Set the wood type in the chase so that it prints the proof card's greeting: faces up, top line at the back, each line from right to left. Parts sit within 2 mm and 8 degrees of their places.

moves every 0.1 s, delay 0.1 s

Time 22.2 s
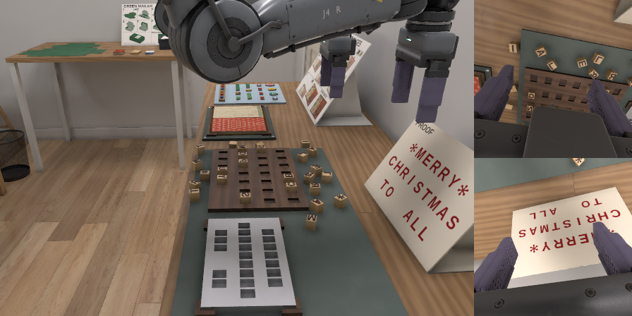C526 R575556407500600500499500600094e494519371 L559569483500600500501500400094e469523484

hold
B500503502
B499510505
B497520511
B496530516
B495540521
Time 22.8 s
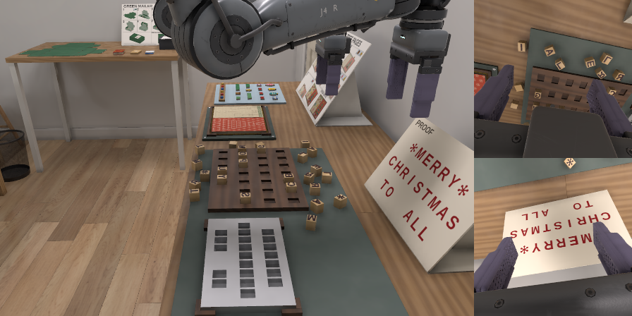C526 R575556415500600500497500600094e494519376 L557569490500600500503500400094e467523489

B493548525
B492554529
B491559532
B491563534
B490565536
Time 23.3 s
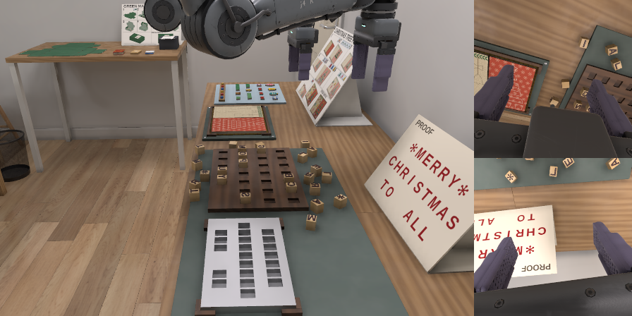C526 R570556457500600500486500599094e494519406 L544569529500600500514500401094e456523516

B490566536
B490565535
B491562534
B491559532
B492554529
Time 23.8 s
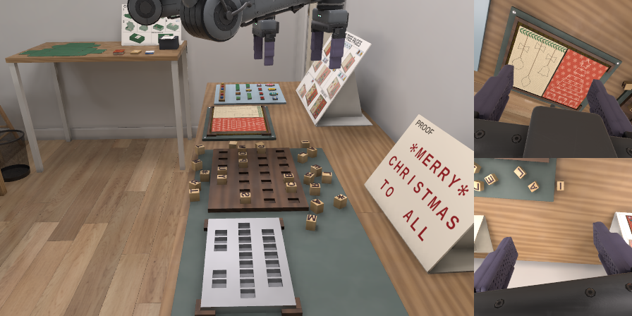C526 R557556507500600500473500596094e489519447 L522569575500600500527500404094e436523550

B493547526
B495539522
B496530517
B497521511
B499511506
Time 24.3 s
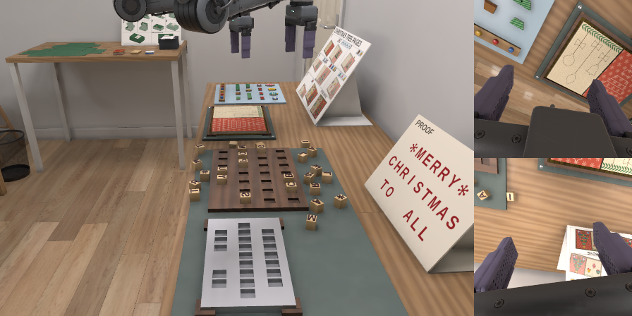C526 R546556537500600500465500594094e483519474 L504569602500600500535500406094e420523571

hold
hold
hold
hold
hold
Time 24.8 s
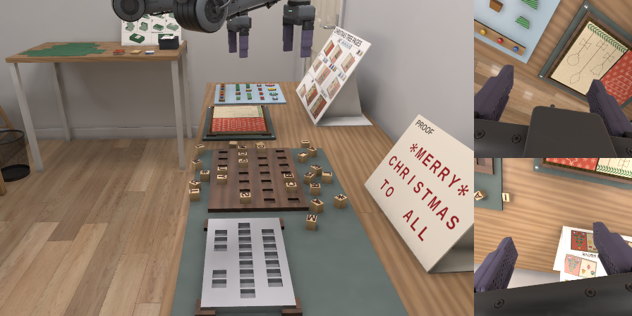C526 R545556539500600500464500593094e482519476 L503569604500600500536500407094e418523573

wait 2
R502499500500499499500
R507498500500497497500
R513495501500494493500
R520492501499490490500
R526488502499486487500
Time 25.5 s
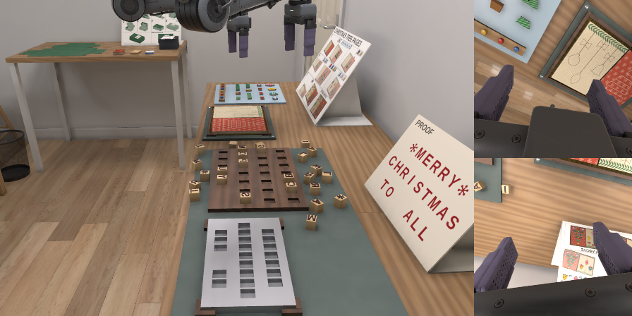C526 R548555539505600500460502592094e484519475 L503569604500600500536500407094e418523574

R531485502499483484500
R534482503498480482500
R535480505496476480500
R535478506495473479500
R533477505493470478500
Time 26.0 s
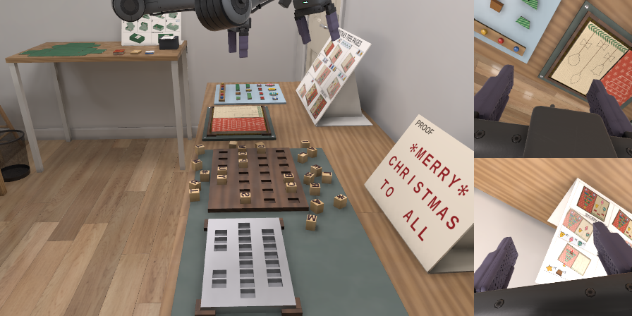C526 R565546541536593503434523572094e496516466 L503569604500600500536500407094e418523574

R530477504491468478500
R526479502489466479500
R522484499486465481500
R516490493483464483500
R512497486481464485500e527467460
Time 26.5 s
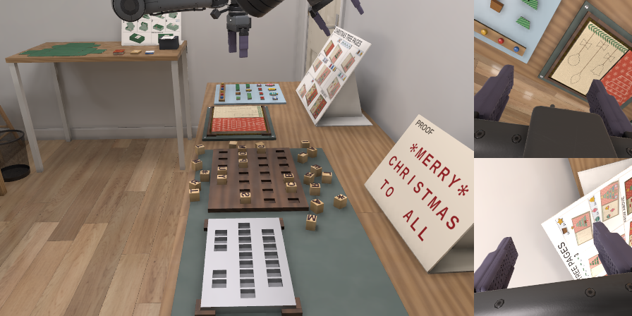C526 R581535542564575518423562516094e515505449 L503569604500600500536500407094e418523574

R508503477479465488500e525463459
R505509466478466492500e520461458
R500515456477468495500e514460458
R497518445476471498500e510458459
R494519435476473502500e504458460
